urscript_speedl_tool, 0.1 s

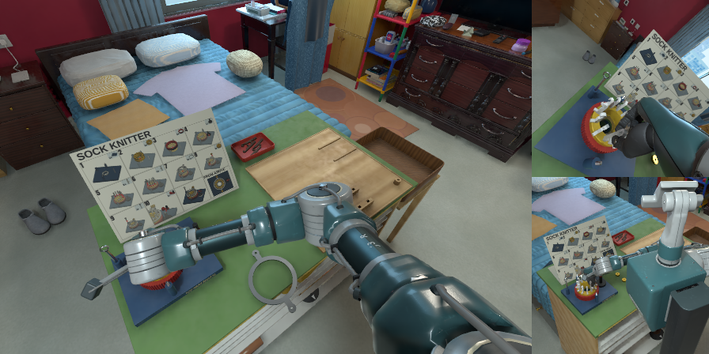R -274 619 286, 1 100 3, -60 -2 80, 0, tips 14 35 124, 16 56 125, 6 45 66, -10 42 59, -22 40 54. Base. Head -20 47. Camera 745, 0 73 68, 100 0 0

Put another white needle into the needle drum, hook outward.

speedl(in_tool([0.002, 0.003, 0.023, 0.00, 0.00, 0.00]), a=5)
rq_move(255)
set_thumb([0.000, 0.000, 0.000])
set_index([0.000, 0.000, 0.000])
set_middle([0.000, 0.000, 0.000])
set_ring([0.000, 0.000, 0.000])
set_little([0.000, 0.000, 0.000])
set_base([0.000, 0.000, 0.00])
set_head([0.00, 0.00])
